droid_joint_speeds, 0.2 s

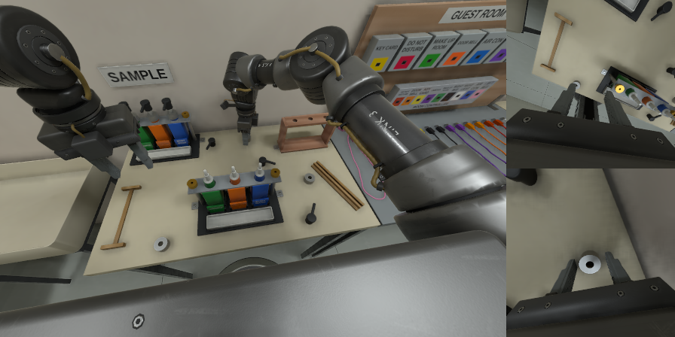R joints 101 -7 -129 53 -62 32 -100, 644 -62 815, 0 0 -100, 96 -28 0, 53. L joints 142 33 -111 136 -64 36 28, 364 207 1035, 0 0 -100, 24 -97 0, 53. Torso joints 630. Base. Camera 123 -11 1316, 58 -9 -81, -15 -99 0

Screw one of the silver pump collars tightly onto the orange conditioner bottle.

[-0.01, -0.01, -0.02, -0.03, 0.01, 0.02, -0.01, 0.52, -0.01, 0.00, -0.01, -0.01, 0.00, -0.01, -0.01, 0.52, 0.000, 0.000, 0.000, 0.00]
